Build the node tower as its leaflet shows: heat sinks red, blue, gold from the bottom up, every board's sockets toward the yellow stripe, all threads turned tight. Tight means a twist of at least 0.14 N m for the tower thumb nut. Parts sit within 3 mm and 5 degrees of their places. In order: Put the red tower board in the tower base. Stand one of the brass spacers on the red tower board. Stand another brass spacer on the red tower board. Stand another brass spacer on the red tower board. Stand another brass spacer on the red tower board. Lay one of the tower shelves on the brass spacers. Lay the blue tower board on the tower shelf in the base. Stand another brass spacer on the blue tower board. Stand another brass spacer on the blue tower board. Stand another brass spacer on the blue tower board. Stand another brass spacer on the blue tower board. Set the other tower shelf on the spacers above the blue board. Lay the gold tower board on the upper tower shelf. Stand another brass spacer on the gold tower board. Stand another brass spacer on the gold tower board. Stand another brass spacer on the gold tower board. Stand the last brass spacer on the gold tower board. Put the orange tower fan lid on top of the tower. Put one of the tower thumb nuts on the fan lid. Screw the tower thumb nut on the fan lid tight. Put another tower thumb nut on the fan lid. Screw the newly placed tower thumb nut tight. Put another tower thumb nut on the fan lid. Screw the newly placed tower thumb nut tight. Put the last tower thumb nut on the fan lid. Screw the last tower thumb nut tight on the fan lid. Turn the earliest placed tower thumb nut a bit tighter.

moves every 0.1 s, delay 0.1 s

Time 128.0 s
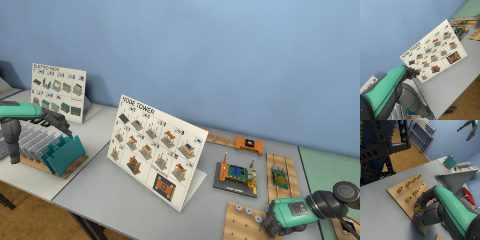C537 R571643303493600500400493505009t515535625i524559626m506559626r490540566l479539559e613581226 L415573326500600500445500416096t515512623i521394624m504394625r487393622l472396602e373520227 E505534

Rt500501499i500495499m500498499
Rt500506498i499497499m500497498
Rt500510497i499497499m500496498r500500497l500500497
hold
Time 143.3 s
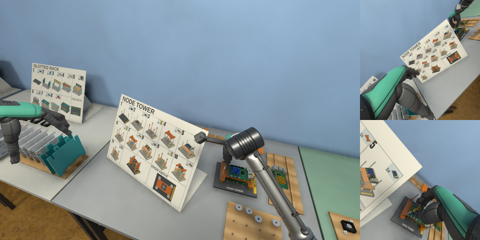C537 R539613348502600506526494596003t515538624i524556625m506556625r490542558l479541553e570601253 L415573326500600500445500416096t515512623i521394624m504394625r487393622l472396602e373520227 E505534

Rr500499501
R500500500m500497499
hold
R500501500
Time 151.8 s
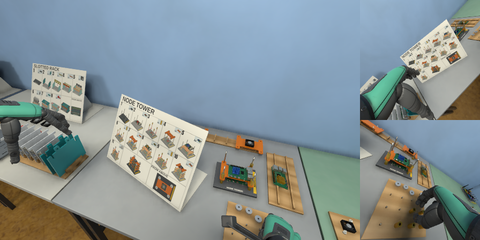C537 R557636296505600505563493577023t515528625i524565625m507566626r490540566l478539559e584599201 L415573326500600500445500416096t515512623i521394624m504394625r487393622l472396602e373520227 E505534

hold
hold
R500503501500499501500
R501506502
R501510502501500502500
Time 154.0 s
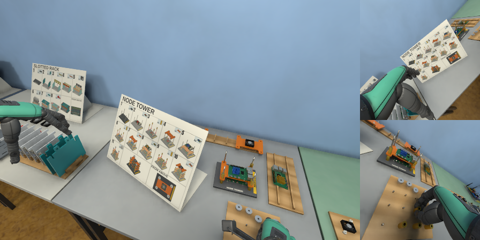C537 R557642297502600506563494578003t515537624i524556626m506555625r490540564l479539558e583599200 L415573326500600500445500416096t515512623i521394624m504394625r487393622l472396602e374520227 E505534

Rr500500497
Rt500505499i499497499l500500498
Rr500501498l500501498
hold
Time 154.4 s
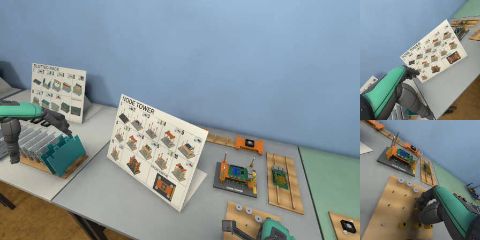C537 R557642297502600506563494578004t515538624i524557625m507555626r490540561l479540555e583599200 L415573326500600500445500416096t515512623i521394624m504394625r487393622l472396602e373520227 E505534

hold
R500497500
R500491500t500506498r500501499
R499483505500498500500
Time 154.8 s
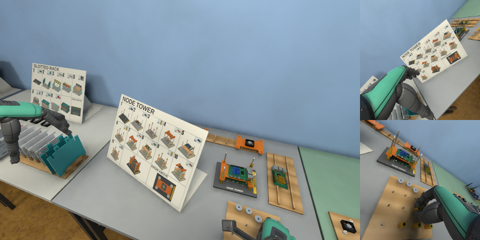C537 R557642296502600506563494578004t515537625i524557625m507555626r490541560l479541554e583599200 L415573326500600500445500416096t515512623i521394624m504394625r487393622l472396602e373520227 E505534

R497477513500495500500l500500499
R496476524500490500500r499500499e507505526
R494479536500485500500e509505535
R493483542499482500500e507505540
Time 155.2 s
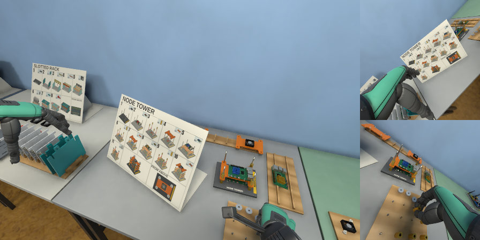C537 R555632304502600507554493584003t515538624i524557625m507556626r490542559l479541553e585600206 L415573326500600500445500416096t515512623i521394624m504394625r487393622l472396602e374520228 E505534

R492484544500482500500t500507498i499496499m499496498r500501499e506503541
R492484544500481500500
R492484544500481500500r500501499l500501499
R492484544501482500500r500500499
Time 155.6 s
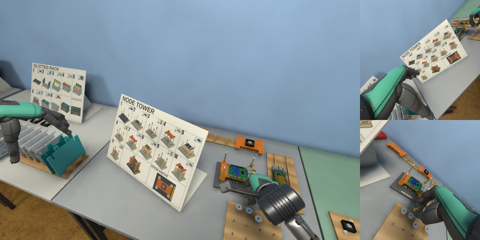C537 R552625322501600506529494596003t515538624i524556625m506555625r490542558l478541553e587602223 L415572326500600500445500416096t515512623i521394624m504394625r487393622l472396602e373520227 E505534

R492484544501482500500
R492484544500481500500
R492484544500481501500
R491484544501481501500
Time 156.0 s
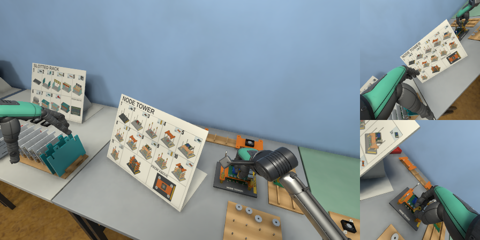C537 R548619341500600506502494600003t515538624i524556625m506555625r490542558l478542552e588599241 L415572326500600500445500416096t515512623i521394624m504394625r487393622l472396602e373520227 E505534

R491484544501481500500
R492485542501482500500
R493487538500484500500
R494493529500488501500
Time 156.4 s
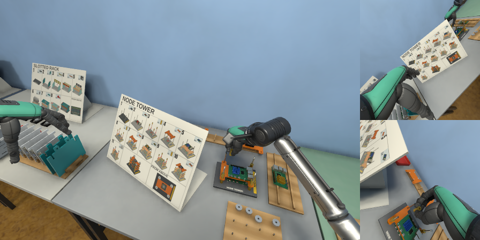C537 R544612359499600506475494597003t515538624i524556625m506555625r490542558l478542552e586592258 L415572326500600500445500416096t515512623i521394624m504394625r487393622l472396602e374520227 E505534

R497503516501493501500
R499508506
hold
hold
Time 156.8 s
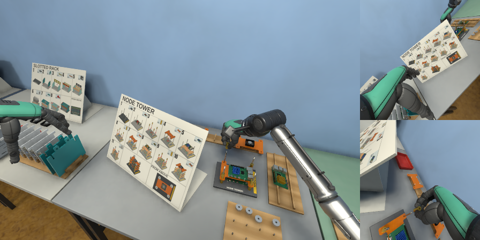C537 R543613366498600507467493594003t515538624i524556625m506555625r490542558l478542552e584589265 L415573326500600500445500416096t515512623i521394624m504394625r487393622l472396602e374520227 E505534

hold
hold
R501502500
R501504500
R501506499
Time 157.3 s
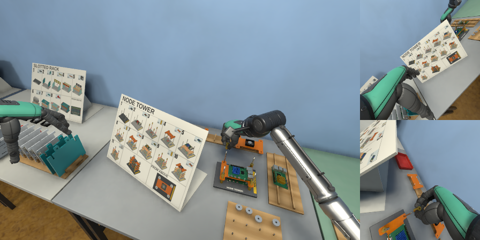C537 R543613366498600507467493594003t515538624i524556625m506555625r490542558l478542552e584589265 L415573326500600500445500416096t515512623i521394624m504394625r487393622l472396602e374520227 E505534

R501505499
R501503500
hold
hold
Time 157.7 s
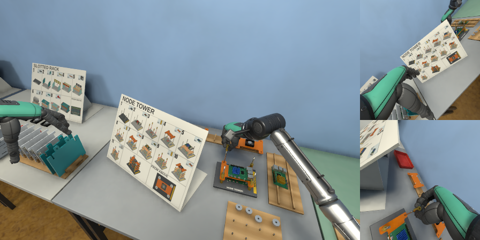C537 R544615366498600507467493594003t515538624i524556625m506555625r490542558l478542552e584590264 L415572326500600500445500416096t515512623i521394624m504394625r487393622l472396602e373520227 E505534

hold
R499502500
R499505500
R499506500
R500506500
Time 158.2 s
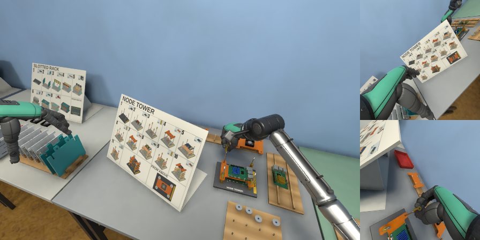C537 R543617366497600507467493594003t515538624i524556625m506555625r490542558l478542552e584590264 L415572326500600500445500416096t515512623i521394624m504394625r487393622l472396602e373520227 E505534

hold
hold
hold
R500505500m500497499
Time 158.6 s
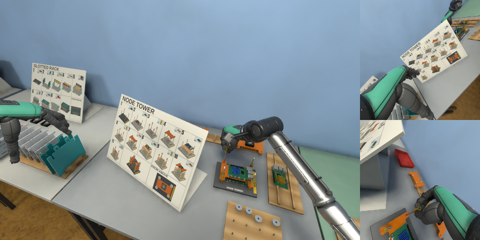C537 R543618366498600507467493594003t514538624i524556625m506555625r490542558l478542552e583590264 L415572326500600500445500416096t515512623i521394624m504394625r487393622l472396602e373520227 E505534

R500511500
R500518499
R500523499
R500525500
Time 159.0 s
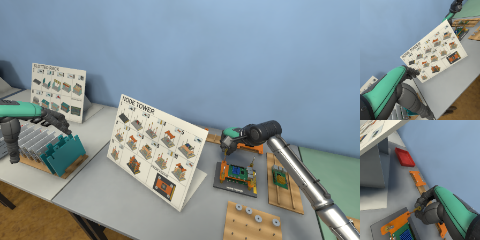C537 R543623366497600507467493594003t514538624i524556625m506556626r490542558l478542552e583591263 L415572326500600500445500416096t515512623i521394624m504394625r487393622l472396602e373520227 E505534

R500523500
R500517500
R500510500
R500505500
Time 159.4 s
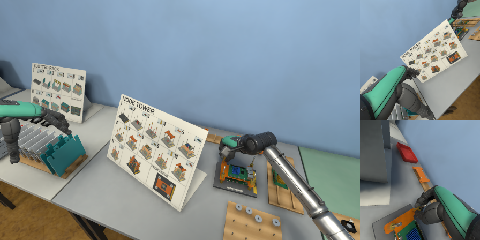C537 R544632366497600507467493594003t514538624i524556625m506556626r490542558l478542552e582593261 L415572326500600500445500416096t515512623i521394624m504394625r487393622l472396602e373520227 E505534

Rt500505498i499497499m500498499
Rr500500501l501499501
hold
Rt500504499i500498499
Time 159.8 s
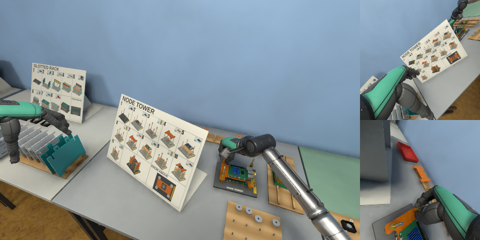C537 R543633366497600507467493594003t514538624i523556625m506556626r490542558l478541553e581593261 L415572326500600500445500416096t515512623i521394624m504394625r487393622l472396602e373520227 E505534

Rt500501500i500499500m500499500l500501500
Rt500499500i500501500m500501500r500500499
Rt500499500i500502500l500501499
Rt500498500i500502500m500502500
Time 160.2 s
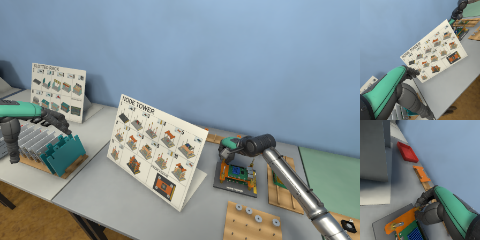C537 R543633366497600507467493594005t514537624i524557626m506556626r490542559l478541553e581593261 L415572326500600500445500416096t515512623i521394624m504394625r487393622l472396602e373520227 E505534

Rt500498500i500503500m500503500
Rt500495500i500505500m500507500r500500501l500499501
Rt501493500i500507500m500508500r500498503l500498503
Rr500497504l500499502
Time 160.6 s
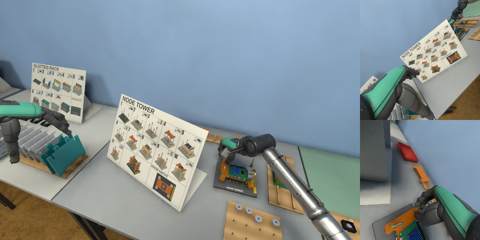C537 R543633366497600507467493594012t514534624i524560625m506560626r490542558l478541553e581593261 L415572326500600500445500416096t515512623i521394624m504394625r487393622l472396602e374520227 E505534

Rr500498504l501498503
Rr500500502l501498503
Rm500500499r500500502
Rr500500502
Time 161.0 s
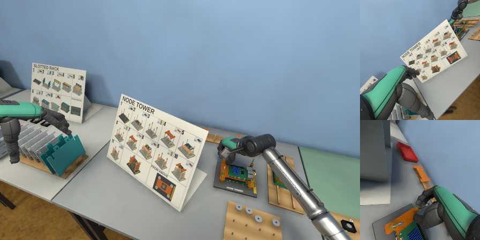C537 R543633366497600507467493594023t515528624i524566625m506566626r490540563l479539556e581593261 L415572326500600500445500416096t515512623i521394624m504394625r487393622l472396602e373520227 E505534

Rr500500502l500500501
hold
Rr500501501l500501501
R500498500r500501501
R500493500l501501501
R500486500r500500501
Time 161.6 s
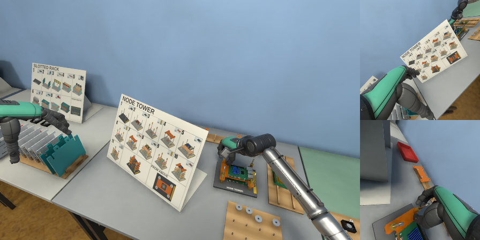C537 R543633366497600507467493594023t515528624i524566625m506566625r490540565l478539559e581593261 L415572326500600500445500416096t515512623i521394624m504394625r487393622l472396602e373520227 E505534

R500475500l500500501
R501466500
R506463498500502500500
R515466495499505500500
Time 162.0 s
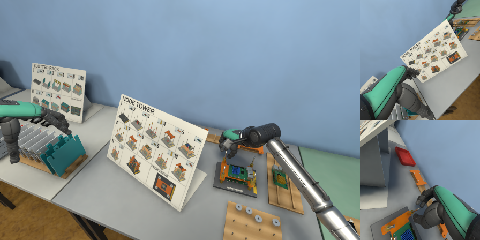C537 R544622366497600507467492594023t515528624i524566625m506566625r490540566l478539560e583592262 L415572326500600500445500416096t515512623i521394624m504394625r487393622l472396602e374520227 E505534

R530475491499511500500
R543485488500516500500
R550490486500519500500
R551490485500519499500
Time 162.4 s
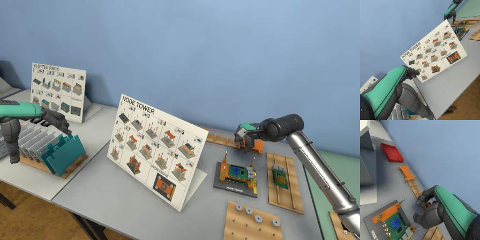C537 R558612362499600507485493599023t515528624i524566625m506566625r490540566l478539560e589590259 L415573326500600500445500416096t515512623i521394624m504394625r487393622l472396602e374520227 E505534

R550490485500519499500
R550491486500519500500
R550491486500519500500
R550490486499518500500
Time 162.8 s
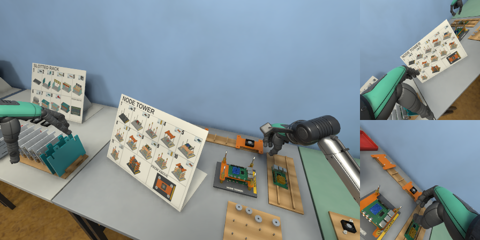C537 R580608356501600508513492599023t515528624i524566625m506566625r490540566l478539560e596590251 L415572326500600500445500416096t515512623i521394624m504394625r487393622l472396602e374520227 E505534

R550490486499518500500
R550490485500519499500
R549490485500519499500
R549490486500518500500
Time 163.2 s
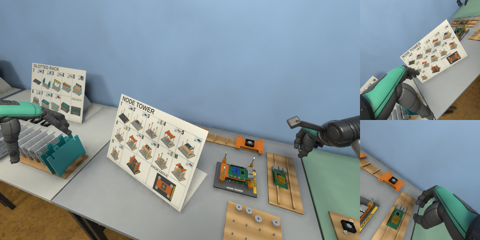C537 R602604350503600507540493591023t515528624i524566625m506566625r490540566l478539560e601588246 L415572326500600500445500416096t515512623i521394624m504394625r487393622l472396602e373520227 E505534

R546491487500517500500e510492494
R541493488499516499500e509492496
R530494492499512499500
R518496495500507500500
